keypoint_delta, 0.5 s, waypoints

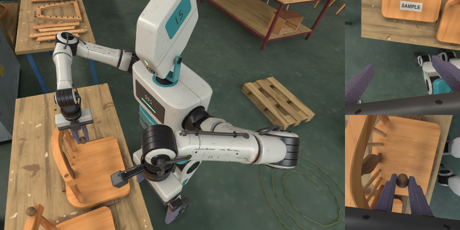R -322 804 547, 0 100 2, 93 -1 37, 25. L 5 592 224, 0 100 0, -62 0 78, 128. Base. Camera 1111, 7 74 67, 100 -9 0

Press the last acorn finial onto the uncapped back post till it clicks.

R495460386524499507476500488 L500500500500500500500501500
